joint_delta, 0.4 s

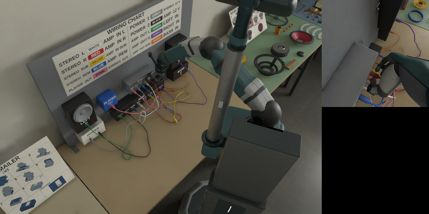R joints -65 58 77 28 104, 323 623 196, -37 59 -72, 70 -33 -63, 12, tips 17 28 107, 17 67 108, 7 44 68. Torso joints 803. Base. Camera -711 147 1326, 60 23 -77, 36 -93 0

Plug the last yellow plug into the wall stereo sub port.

R510474526500495498t500500500i500498499m500499506 B500500500
